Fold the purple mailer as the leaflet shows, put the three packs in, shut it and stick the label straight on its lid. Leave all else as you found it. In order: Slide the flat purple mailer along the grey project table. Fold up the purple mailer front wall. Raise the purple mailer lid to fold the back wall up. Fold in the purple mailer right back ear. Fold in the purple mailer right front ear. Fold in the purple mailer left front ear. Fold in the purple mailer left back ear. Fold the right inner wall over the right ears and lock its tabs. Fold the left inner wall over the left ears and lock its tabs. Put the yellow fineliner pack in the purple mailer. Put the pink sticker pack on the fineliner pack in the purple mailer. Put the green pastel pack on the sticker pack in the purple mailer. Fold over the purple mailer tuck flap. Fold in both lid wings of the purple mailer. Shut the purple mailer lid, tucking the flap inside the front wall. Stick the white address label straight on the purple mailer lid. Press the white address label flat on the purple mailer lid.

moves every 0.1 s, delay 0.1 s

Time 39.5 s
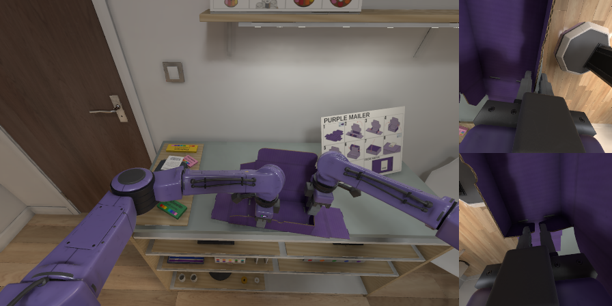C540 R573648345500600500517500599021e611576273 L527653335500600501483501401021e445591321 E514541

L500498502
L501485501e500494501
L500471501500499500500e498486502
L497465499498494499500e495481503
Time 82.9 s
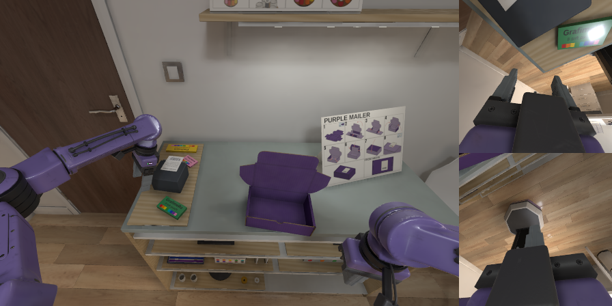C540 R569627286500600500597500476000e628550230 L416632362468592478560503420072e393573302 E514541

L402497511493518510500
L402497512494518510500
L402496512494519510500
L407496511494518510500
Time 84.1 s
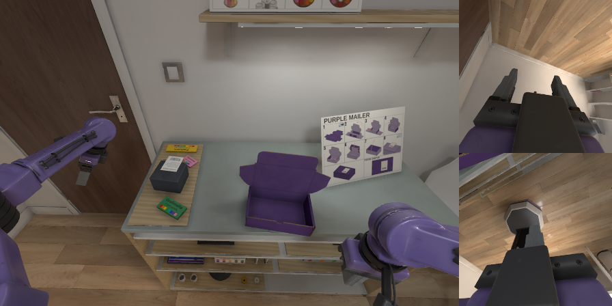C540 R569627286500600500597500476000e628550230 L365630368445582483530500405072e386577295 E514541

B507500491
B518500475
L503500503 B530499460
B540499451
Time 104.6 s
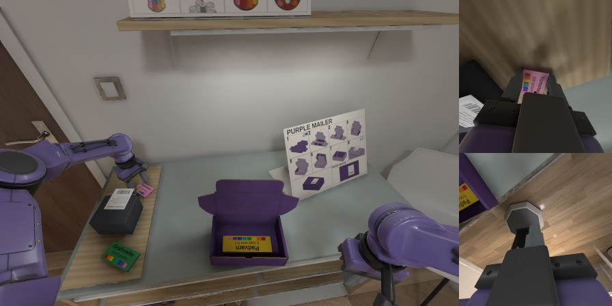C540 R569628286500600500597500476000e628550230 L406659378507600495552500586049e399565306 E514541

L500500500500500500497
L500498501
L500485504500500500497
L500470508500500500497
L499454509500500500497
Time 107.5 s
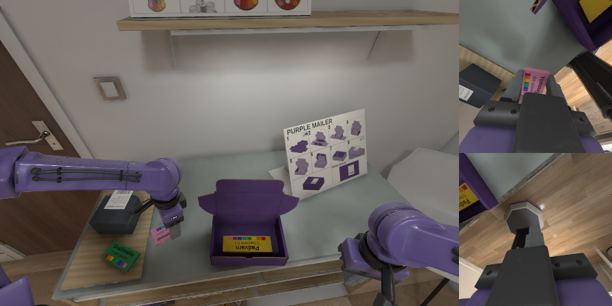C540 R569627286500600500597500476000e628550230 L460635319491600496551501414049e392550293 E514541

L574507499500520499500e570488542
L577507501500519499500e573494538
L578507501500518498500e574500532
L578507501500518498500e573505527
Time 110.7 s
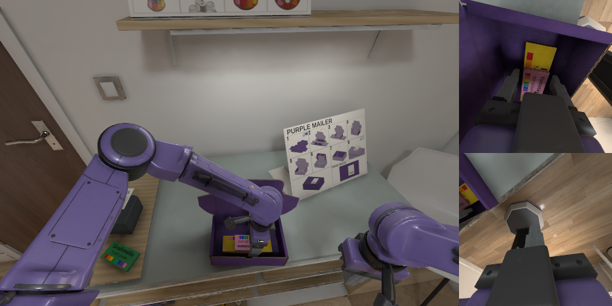C540 R569627286500600500597500476000e628550230 L519656319491600500499500400065e451559318 E514541

L489447499e477472492
L469458498500502500500e460476492
L446473498500503500503e442483491
L428485498500504500500e426490488
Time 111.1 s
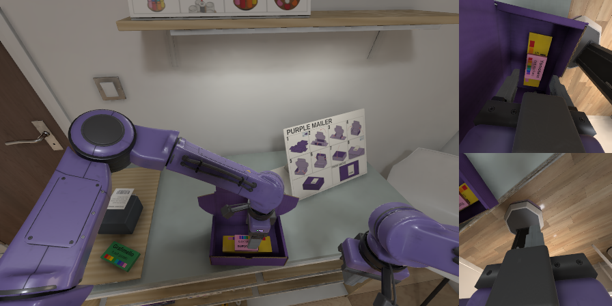C540 R569628286500600500597500476000e627550230 L516641319491600500499500400065e444550316 E514541

L417492497499505499500e416497482
L414494496499505499500e411504475
L413495496499505500504e408510466
L413495496499505500500e410520457
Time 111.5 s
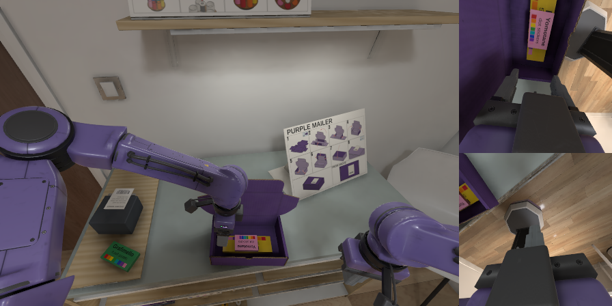C540 R569627286500600500597500476000e628550230 L492637319493600501494500400068e420548311 E514541

L414496498499506500500e413530448
L420497509499509499500e423539446
L428497523499513499503e437543449
L437498544499518498500
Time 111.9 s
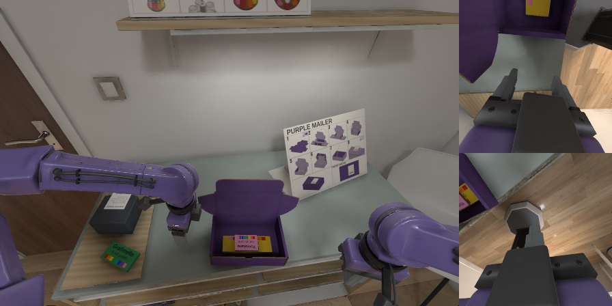C540 R569628286500600500597500476000e628550230 L466635319494600501487500401072e392556296 E514541

L444499561499522498500
L448500573499525497500
L451500574499525497500
L463500556500518498500
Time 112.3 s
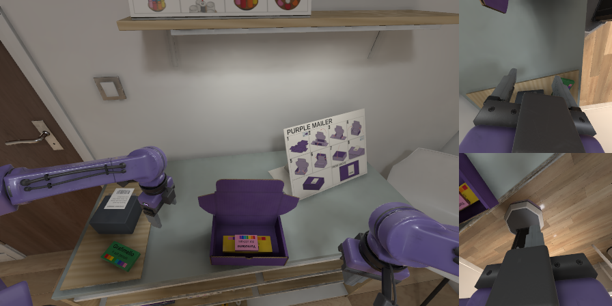C540 R569627286500600500597500476000e628550230 L447634335498600500467499406075e381566286 E514541

L478500533
hold
hold
hold
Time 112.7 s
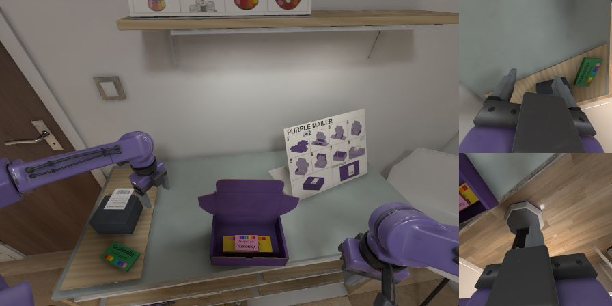C540 R569627286500600500597500476000e628550230 L439634348500600499453500412075e382566287 E514541

hold
hold
hold
B496500503
B484500511
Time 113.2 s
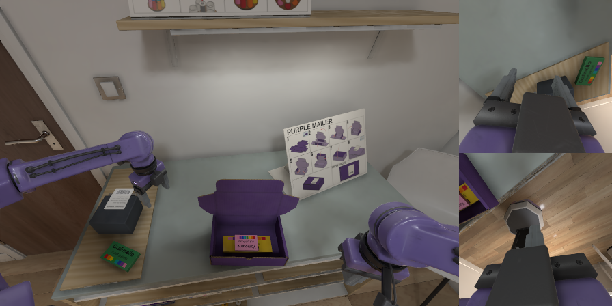C540 R569627286500600500597500476000e628550230 L438634349500600500452500412075e382566288 E514541

B467499522
R498498496 B454499532
L496496493 B448498536
B449498534
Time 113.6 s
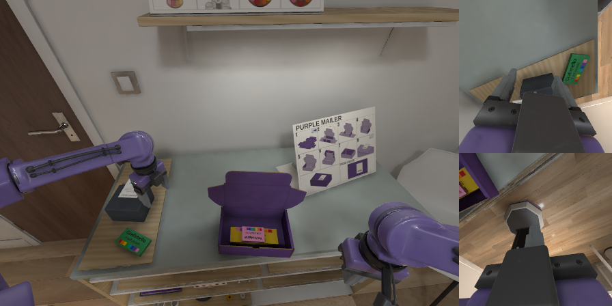C541 R569628286500600500597500476000e627550229 L438634348499600500452499412075e382566286 E514541

L500500501 B458499528
B473499516
L504502505499501500500
R502502504
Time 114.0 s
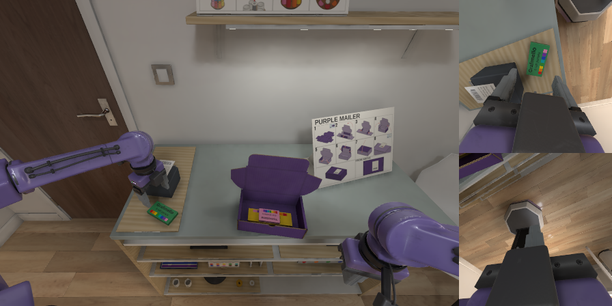C540 R569627287500600501597500476000e628550232 L438634349500600501452501412075e383566289 E514541

L502502504
hold
hold
L498517497
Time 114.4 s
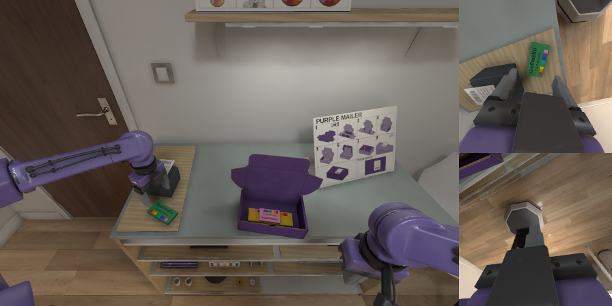C540 R569628286500600500597500476000e627550229 L438634349500600500452500412075e382566287 E514541

L498537499
L498553501
L498556501
L498550499
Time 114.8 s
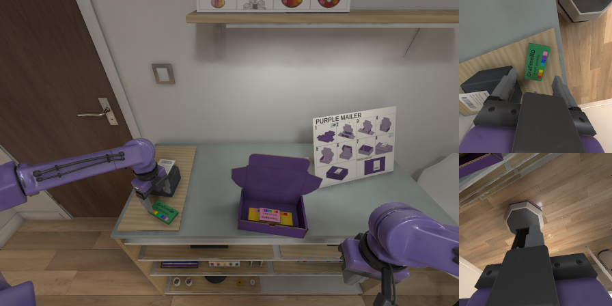C540 R569627286500600500597500476000e628550230 L438640349500600500452500412075e383567289 E514541

L499542498501500500497
L499529499501500500497
L500516500501500500497
L500507500
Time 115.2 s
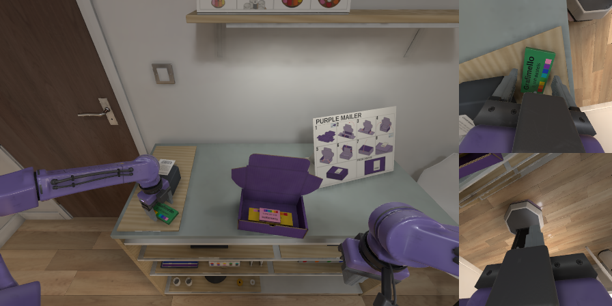C540 R569627286500600500597500476000e628550230 L437657349500600500452500412072e385569292 E514541

L500503500500500500497
hold
L500501500500500500497
L500500500
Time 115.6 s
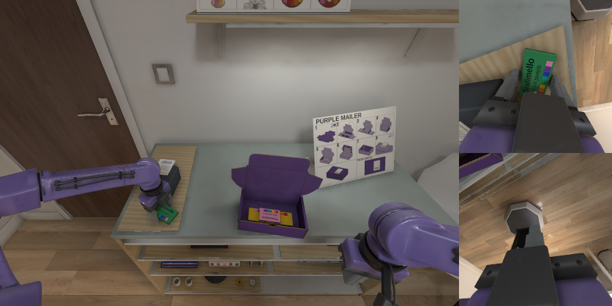C540 R569627286500600500597500476000e628550230 L437659349500600500452500412066e385569293 E514541

L500500500500500500497
hold
L500500500500500500497
hold
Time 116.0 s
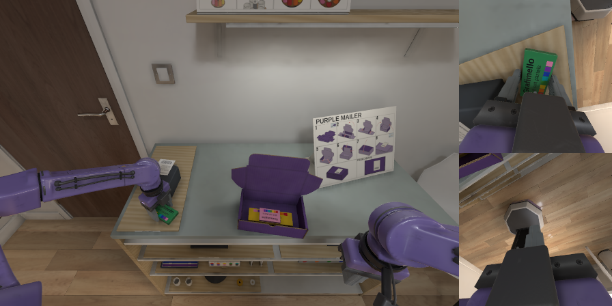C540 R569627286500600500597500476000e628550230 L437659349500600500452500412060e385569293 E514541

L500500500500500500497
hold
L500500500500500500497
hold
L500500500500500500497
L500500500500500500497
L500495500500500500497
L500476499500500500497
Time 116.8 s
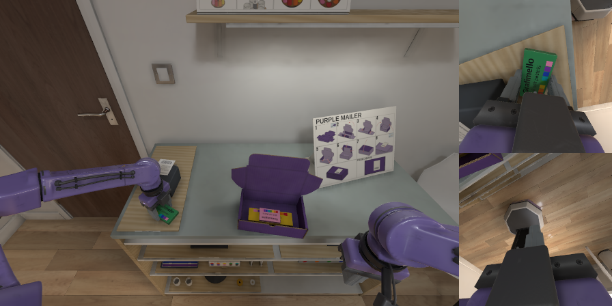C540 R569627286500600500597500476000e628550230 L437659349500600500452500412054e385569293 E514541

L500456499500500500497e490497486
L501440500501500500497
L506437500500499500497
L523447500500496500497
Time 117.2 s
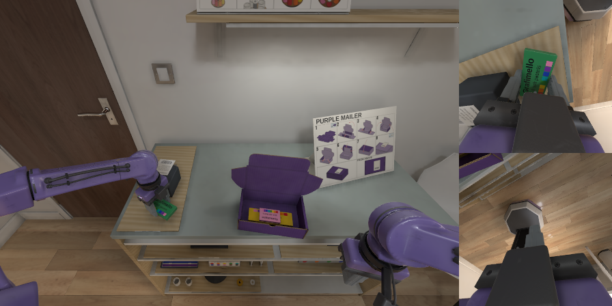C540 R569627286500600500597500476000e628550230 L437649349500600500452500412054e383569290 E514541

L544462501500492500497
L567479501500487500497
L582491501500484500497e553467544
L591498500500483500497e564471547
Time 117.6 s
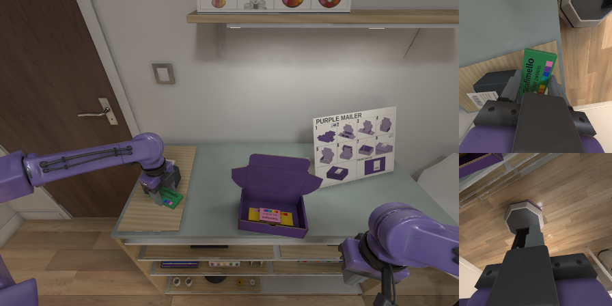C540 R569627286500600500597500476000e628550230 L448635349500600501458501409054e388561294 E514541

L593501499500484500497e570477544
L591503498500487499497e572483538
L587505496500490499497e571489531
L583507494500493499497e569494525
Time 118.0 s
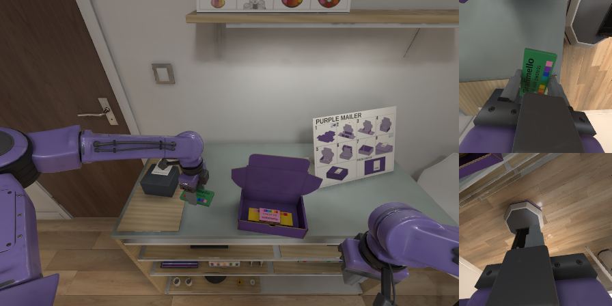C540 R569628286500600500597500476000e628550230 L476634349499600501474500403054e408553308 E514541

L580507492500495499497e567499520
L578508492500497499497e567503516
L577508491500497499497e568507512
L576508492500497499497e567510507
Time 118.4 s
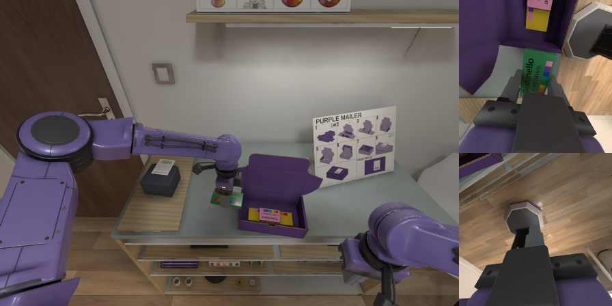C540 R569627286500600500597500476000e628550230 L498636348499600500481500402054e430551315 E514541

L577508492500497499497e568514503
L577508492501498499497
L572507492501498499497
L551505494501499499497
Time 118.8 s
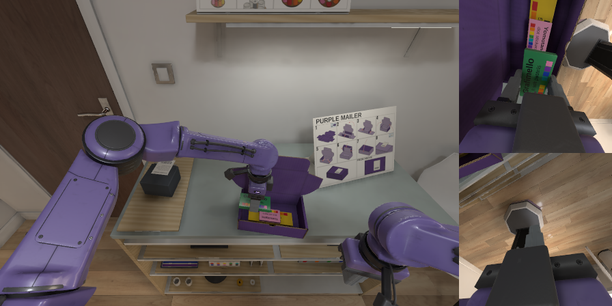C540 R569627286500600500597500476000e628550230 L522639346499600500484499401054e452555317 E514541

L529502497500499499497
L511501499500499499497
hold
L500500501500500499500
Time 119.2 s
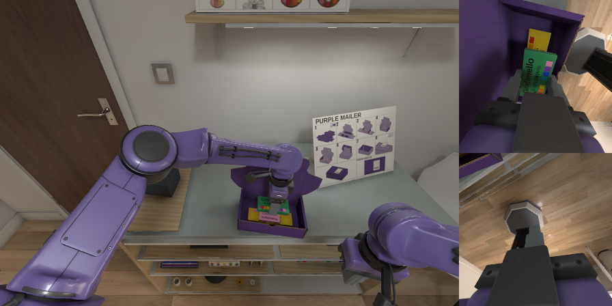C540 R569628286500600500597500476000e627550230 L537640344499600500485500401054e463558315 E514541

L500500501500500499497
L501499500500500500497
L500502500500500500497
L500513500500500500497
